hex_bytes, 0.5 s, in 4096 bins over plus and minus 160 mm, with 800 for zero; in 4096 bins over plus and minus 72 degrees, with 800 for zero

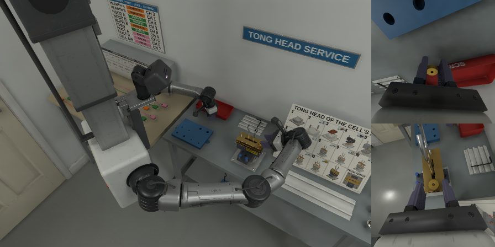R 294 1029 788, -65 62 45, 57 0 82, 38. L 52 1166 1102, 8 100 4, -41 0 91, 24. Base. Camera 1215, -6 74 67, 100 8 0

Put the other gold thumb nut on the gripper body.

80080080080080080097978C4C85778148008DFFFF800800800
